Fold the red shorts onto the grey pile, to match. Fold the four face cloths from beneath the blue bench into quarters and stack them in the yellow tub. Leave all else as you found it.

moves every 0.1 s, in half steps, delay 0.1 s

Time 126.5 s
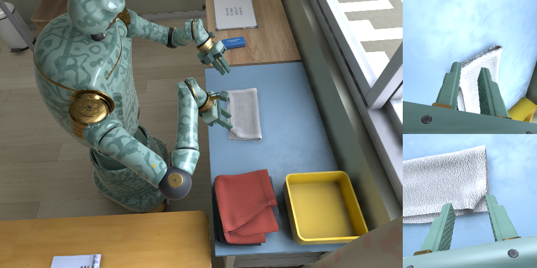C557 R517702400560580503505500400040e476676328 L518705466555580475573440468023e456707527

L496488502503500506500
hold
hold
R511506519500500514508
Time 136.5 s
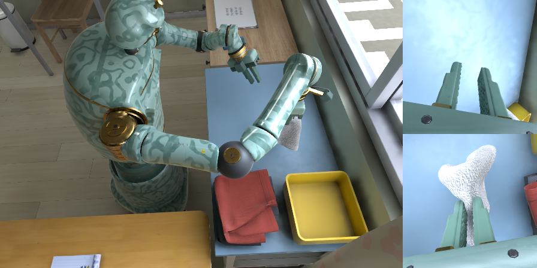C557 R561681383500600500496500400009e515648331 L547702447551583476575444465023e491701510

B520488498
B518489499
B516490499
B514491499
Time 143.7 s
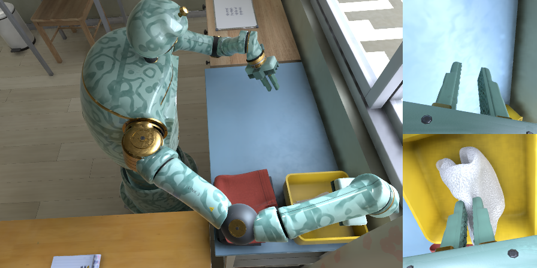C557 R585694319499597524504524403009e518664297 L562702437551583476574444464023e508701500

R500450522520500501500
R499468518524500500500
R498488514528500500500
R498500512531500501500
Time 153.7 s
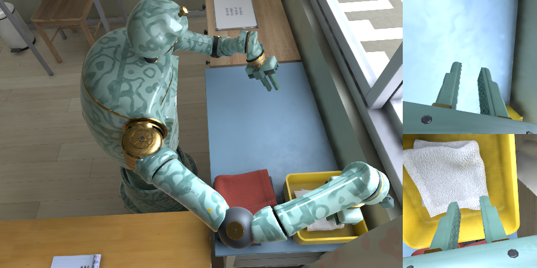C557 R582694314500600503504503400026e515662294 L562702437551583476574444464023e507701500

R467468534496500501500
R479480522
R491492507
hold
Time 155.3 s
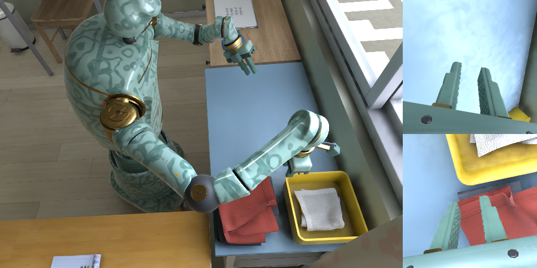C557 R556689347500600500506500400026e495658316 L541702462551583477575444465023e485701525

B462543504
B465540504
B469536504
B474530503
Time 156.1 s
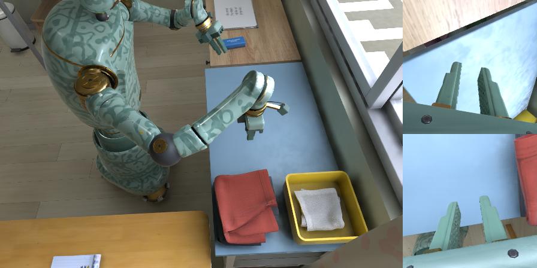C557 R531689377501600500507500400026e471658346 L514702493552582477576443467023e458701554

hold
hold
hold
hold
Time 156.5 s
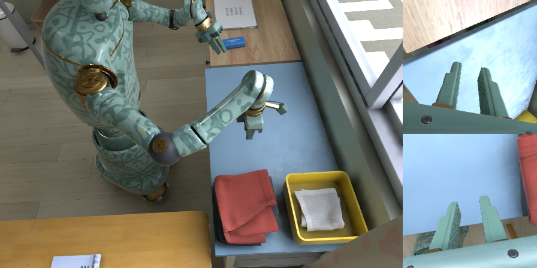C557 R531689378500600500508500400026e471658346 L514702493552583478576444467023e457701555

hold
R486504516502514498492 L491500495500496502492
R474508533503528496500 L483500490501492506500
R469512540505534495500 L478500487501490506500
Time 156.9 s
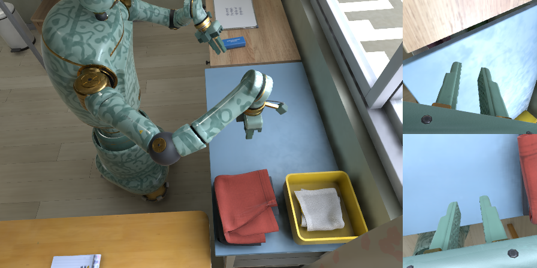C557 R531689379501600500504500400026e470658346 L514703493552583478576444468018e457701555

R469512540505534495496 L480502486501490506500
R469512540505534495500 L480504486501492508500
R469512542505534495500 L478502489503492508500
R469512540505532495500 L478500489503490508500
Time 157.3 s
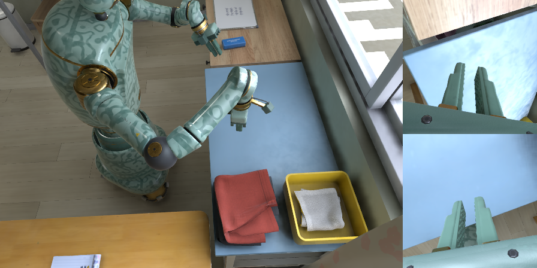C557 R524692387505600503480504402014e467659343 L510703490549585482581448473015e460697554

R469512540505532495500 L480500488501490506500
R469510540505534495500 L480502486501490506500
R469510540505534495500 L478502487501492506500e515484492
R468510538505534495500 L478500487501492508500e515482492
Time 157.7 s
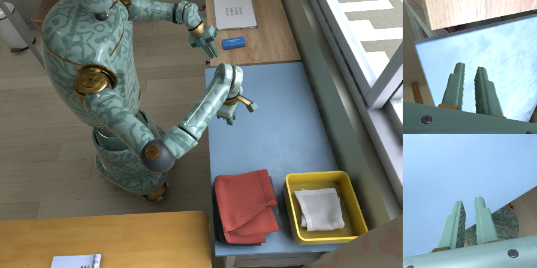C557 R518694396510599505457509410014e466659341 L506704488547588487585452478015e464693554

R468512538507534495500 L480502486501490508500
R469512540505532495500 L480502486501490506500
R469512540505532495500 L478502489501492506500
R471510540505534495500 L478500489501492508500
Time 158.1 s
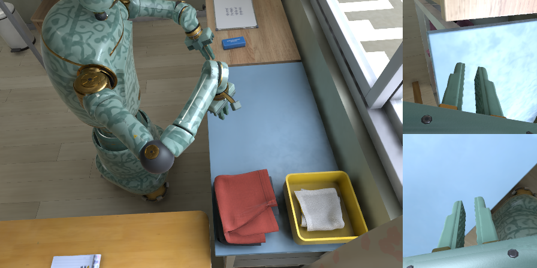C557 R511697404515599507437514424014e465659341 L502704485543590490588456484015e467689553

R470510538505534495500 L478500487501490508500
R470510538505534495500 L480500486501490506500
R469512540505534495500 L480502488501490506500
R469510540505534495500 L478502489501492508500
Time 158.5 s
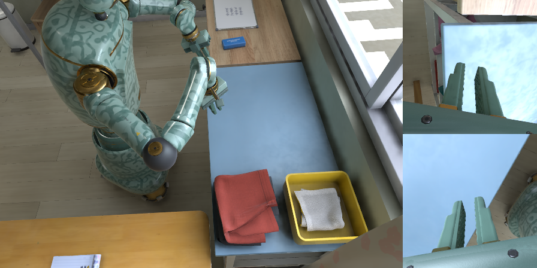C557 R505700412520598506421520442014e467659343 L498704482540592494591460490015e471683551

R468510538505532495500 L478502487501492508500
R470512538505532495500 L478500487503490506500
R468512538505534495500 L480500486503490506500
R469510540505534495500 L480500488501490508500
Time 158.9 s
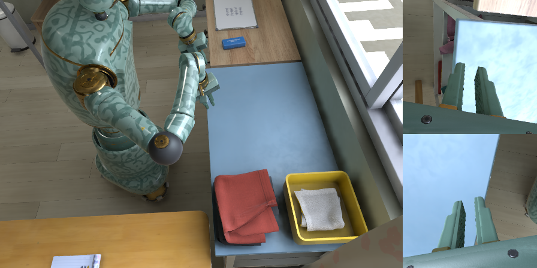C557 R499702420524597505411524463014e471658347 L493705479536593497593464496015e474677549

R469510540505534493500 L478502487501490508500
R470510538505534493500 L478502487501490506500e512486482
R470516534505532495500 L480506488501492506500
R477536523503520496500 L483530494500496502500
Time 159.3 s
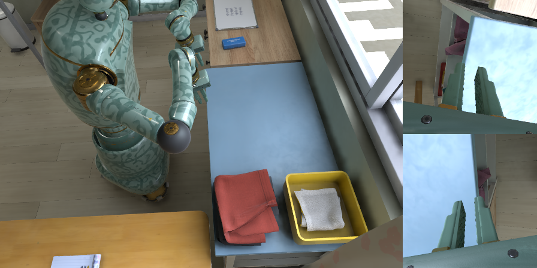C557 R492705428529596502405529486014e477655355 L489705477531595501595469503015e477673545

R483560510501508496500e505548511 L488556497500498498500
R486574502501500496500 L488572499500500496500
R488574499501500496500 L490574499500500496500e468580500
R488574499500500496500 L490572501499500494500e462582501
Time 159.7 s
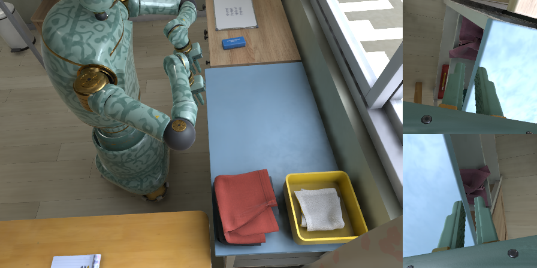C557 R489716431532595501405532496014e479662359 L487715476531595501595469504015e475681544

R490574499499500494500 L490572501501500494500e456580499
R492574499501498488500 L492574499501500488500e450578500
R494574499502498482500 L496574499500500482500e442576501
R496574499501498478500 L496576500499500478500
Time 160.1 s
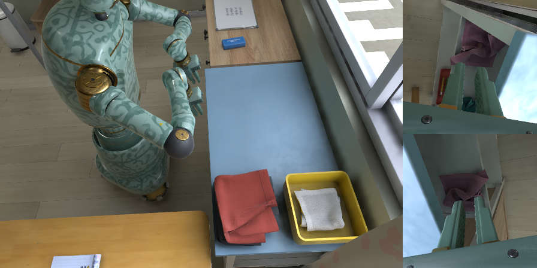C557 R487731431536593501407536496014e476675359 L485731476536593502593464504015e466698544

R498574498501500478500 L498574500501500478500
R496574499501500478500 L498576500501500478500
R496570499500500480500 L498570498502500480500
R498544500500498486500 L498544500500500486500
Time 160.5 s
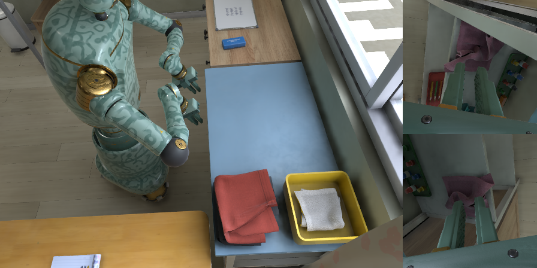C557 R486747431550587502413550496014e471688359 L484747476550587503587450504015e455709545

hold
R500500500 L500500500
hold
hold
hold
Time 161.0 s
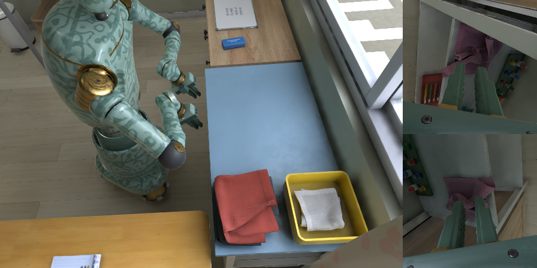C557 R486753431555583503417555496014e469692360 L484753476555584503584445504015e452711546

R500498500
R502498500 L502500502
hold
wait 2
R508522501500500498540 L504524500500500496540
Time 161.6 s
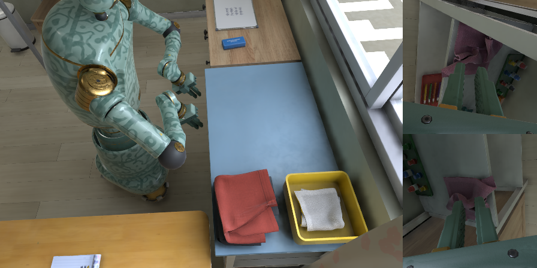C557 R487753431555583503417555496014e469692360 L484753476555584503584445504015e453711546

R517544504499500494540 L508550499499500494540e500500500
R521556506501500492540 L512562501501500492540e500502498
R519556506501500492540 L512560499501500492540e499504494
R519556506501500490533 L510562499499500492540e497506492
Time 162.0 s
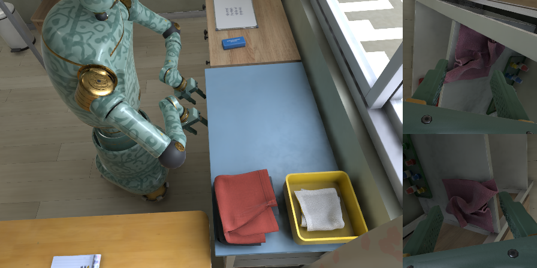C557 R490762432558581503419558496085e468695362 L487763476559581503581441504069e452711546

R519556504501500490500 L510562501499500492521
R521554506501500492500e499518522 L512560501499500492500
R519550504501500494500e501514524 L510556499499500492500
R512530503 L506536499
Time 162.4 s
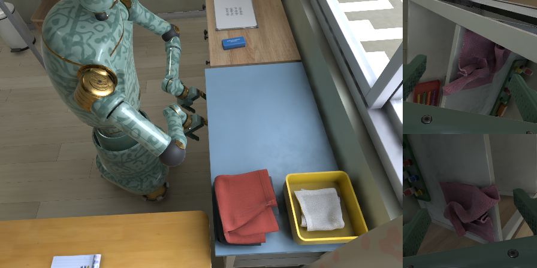C557 R495773433563577503423563497104e467700366 L489776476563577503577437504104e452713544

R502510500500500498500
hold
hold
R505518507499498494492 L512518503501500494492
